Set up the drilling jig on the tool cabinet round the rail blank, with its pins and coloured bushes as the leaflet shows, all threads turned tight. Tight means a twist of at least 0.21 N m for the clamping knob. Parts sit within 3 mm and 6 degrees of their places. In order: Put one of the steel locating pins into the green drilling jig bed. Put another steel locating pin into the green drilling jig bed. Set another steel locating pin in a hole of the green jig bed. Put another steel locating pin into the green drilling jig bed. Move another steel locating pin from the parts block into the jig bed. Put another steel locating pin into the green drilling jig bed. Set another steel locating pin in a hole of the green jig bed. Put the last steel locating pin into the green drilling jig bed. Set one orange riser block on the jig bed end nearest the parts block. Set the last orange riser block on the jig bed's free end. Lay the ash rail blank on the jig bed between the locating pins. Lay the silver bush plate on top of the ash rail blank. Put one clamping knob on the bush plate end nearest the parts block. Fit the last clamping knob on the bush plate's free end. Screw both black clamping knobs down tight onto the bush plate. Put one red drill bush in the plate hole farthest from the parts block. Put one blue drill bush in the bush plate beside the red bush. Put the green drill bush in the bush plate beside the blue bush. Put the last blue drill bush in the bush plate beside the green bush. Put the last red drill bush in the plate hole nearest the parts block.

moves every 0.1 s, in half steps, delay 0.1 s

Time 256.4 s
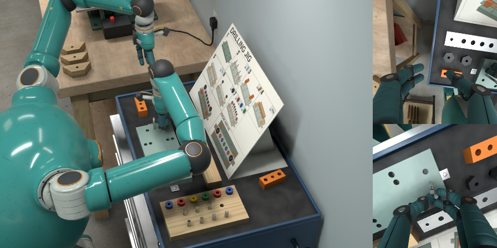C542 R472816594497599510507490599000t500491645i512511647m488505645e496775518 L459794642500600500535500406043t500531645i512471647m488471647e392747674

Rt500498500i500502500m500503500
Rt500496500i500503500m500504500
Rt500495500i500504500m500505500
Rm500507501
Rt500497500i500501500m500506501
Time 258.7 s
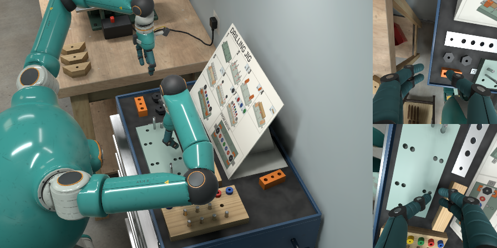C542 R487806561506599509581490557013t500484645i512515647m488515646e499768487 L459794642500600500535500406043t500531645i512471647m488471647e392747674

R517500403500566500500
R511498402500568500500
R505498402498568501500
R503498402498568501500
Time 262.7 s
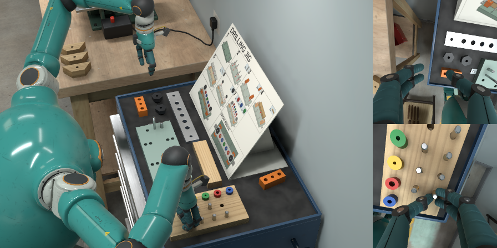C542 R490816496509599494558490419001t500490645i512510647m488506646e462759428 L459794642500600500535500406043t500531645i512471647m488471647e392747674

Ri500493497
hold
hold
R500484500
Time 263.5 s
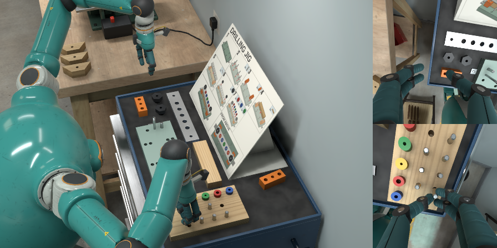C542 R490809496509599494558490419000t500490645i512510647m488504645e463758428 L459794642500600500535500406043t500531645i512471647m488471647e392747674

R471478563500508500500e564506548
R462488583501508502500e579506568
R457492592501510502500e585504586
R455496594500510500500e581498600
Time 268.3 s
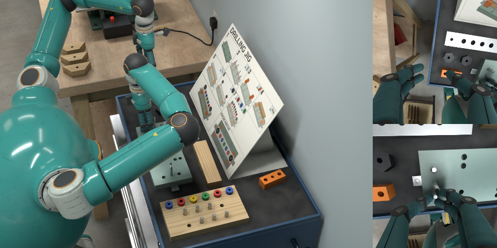C542 R458816591506599492527490404007t500486645i512513647m488508645e489761529 L459794642500600500535500406043t500531645i512471647m488471647e392747674

hold
Rm500503500
Rm500502500
hold
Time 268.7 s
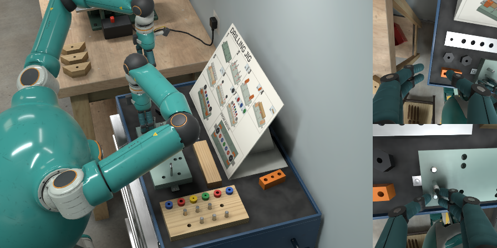C542 R458816591506599492527490404013t500484645i512515646m488514646e489761529 L459794642500600500535500406043t500531645i512471647m488471647e392747674

hold
R500486500
R500468500
R500454500
R501450496500502500500e491466496
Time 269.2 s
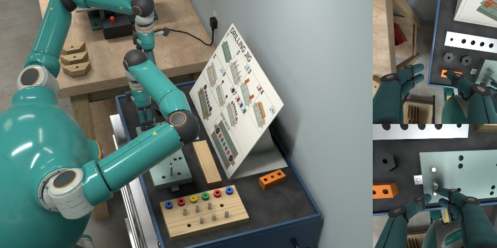C542 R458810591506599492528490404014t500484645i512515646m488515646e488757529 L459794642500600500535500406043t500531645i512471647m488471647e392747674

R504454486500506500500
R508462471500512500500
R515478444498520499500
R523490421498528499500
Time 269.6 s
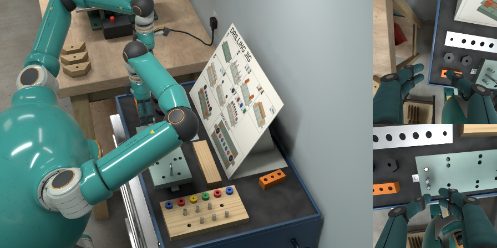C542 R459802587506599492521491403014t500484645i512515646m488515646e488753526 L459794642500600500535500406043t500531645i512471647m488471647e392747674

R526500408500532500500
R528504402500532500500
R528506402499532502500
R527504404498534501500
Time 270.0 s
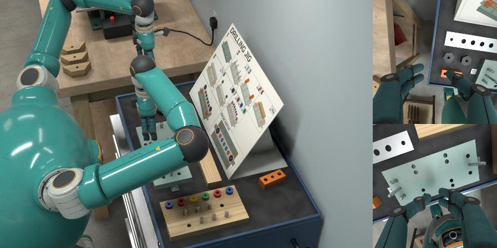C542 R466802564503600491495491401014t500484645i512515646m488515646e495752501 L459794642500600500535500406043t500531645i512471647m488471647e392747674

R527504404498534499500e502496391
R528504402498532499500
R530506402499532502500
R531506405499532502500
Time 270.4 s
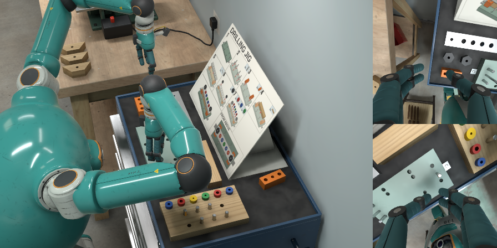C542 R472803543501600490470491405014t500484645i512515646m488515646e494753477 L459794642500600500535500406043t500531645i512471647m488471647e392747674

R533504405498534499500
R537504406498534499500
R541504407498532499500
R544504410498532499500
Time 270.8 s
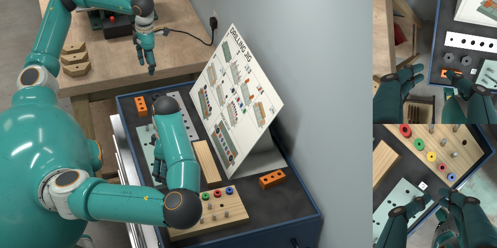C542 R480804523498599490448490415014t500484645i512515646m488515646e486756454 L459794642500600500535500406043t500531645i512471647m488471647e392747674

R546508419498530499500
R543512431500526500500
R528518456500518500500
R513520481498510499500
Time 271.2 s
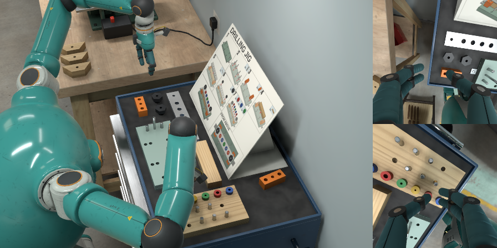C542 R488807508496599491433490427014t500484645i512515646m488515646e476758440 L459794642500600500535500406043t500531645i512471647m488471647e392747674

R505516495498506499500
R502508499
R501504498e495494497
hold
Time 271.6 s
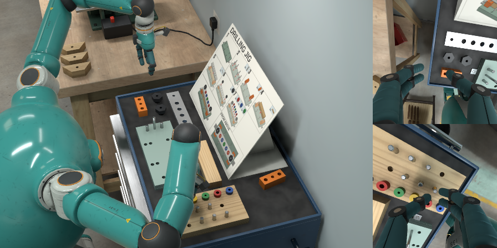C542 R489809507495599490431490429014t500484645i512515646m488515646e476758440 L459794642500600500535500406043t500531645i512471647m488471647e392747674

hold
hold
hold
R498512501
R498524501
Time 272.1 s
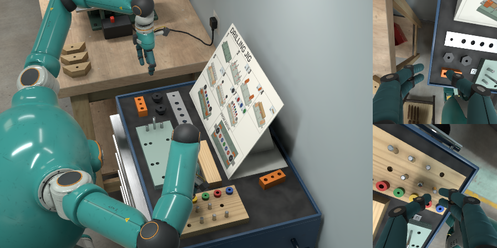C542 R489809507496599490431490429014t500484645i512515646m488515646e476757440 L459794642500600500535500406043t500531645i512471647m488471647e393747674

R498528501
R500526500
R500516500
hold
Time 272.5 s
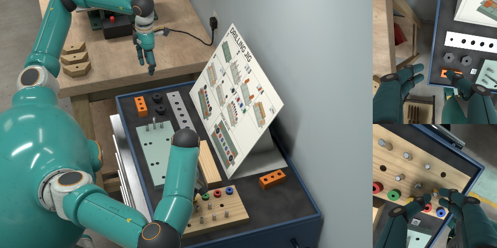C542 R489815507496599490431490429014t500484645i512515646m488515646e476759439 L459794642500600500535500406043t500531645i512471647m488471647e393747674

hold
Rt500504500i500496500m500497500
Ri500495500m500496500
Rt500504500
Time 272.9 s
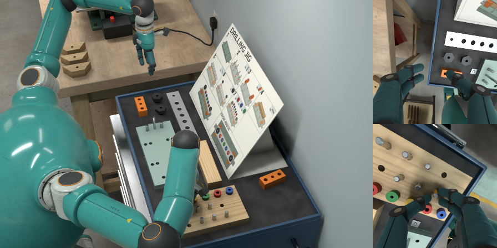C542 R489815507496599490431490429010t500486645i512514647m488513646e476759439 L459794642500600500535500406043t500531645i512471647m488471647e393747674

Rt500504500i500495500m500496500
Rt500504500i500495500m500496500
Rt500499500i500499500m500496500
Rt500499500i500500499m500496500
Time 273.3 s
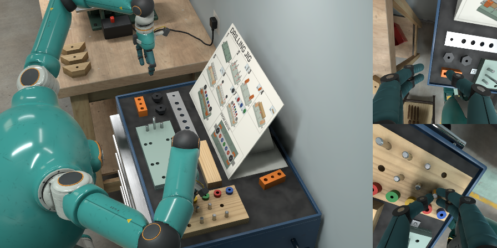C542 R489815507496599490431490429003t500489646i512510647m488508646e476759439 L459794642500600500535500406043t500531645i512471647m488471647e393747674

Rt500501500i500498499m500498500
Rt500505498i500495498m500499499
Rt500507497i500494498m500498498
hold
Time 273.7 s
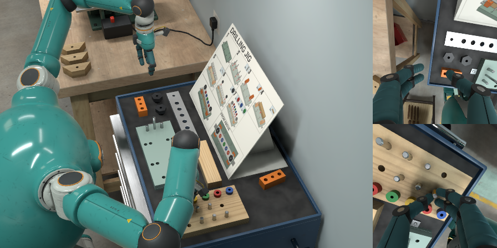C542 R489815507496599490431490429001t500490645i512510647m488506646e476759439 L459794642500600500535500406043t500531645i512471647m488471647e393747674

Rt500505498
Ri500494498
hold
Rm500500501
R500498500
R500486500
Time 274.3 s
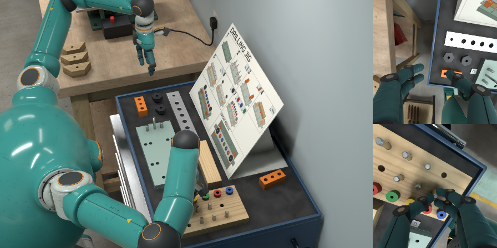C542 R489815507496599490431490429000t500491645i512510647m488505645e476759439 L459794642500600500535500406043t500531645i512471647m488471647e393747674

R500470500
R501460504
R503458513500496500500
R508468541500490500500
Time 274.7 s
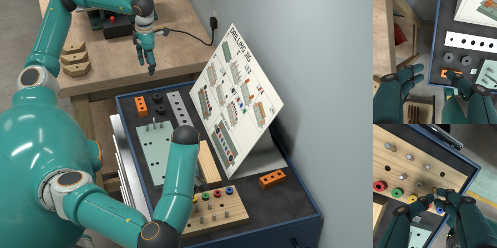C542 R489809508496599490431490428000t500491645i512510647m488505645e477757441 L459794642500600500535500406043t500531645i512471647m488471647e393747674

R511480569500486500500
R512492590500482500500e557494583
R511498600500482500500
R504500604500482500500
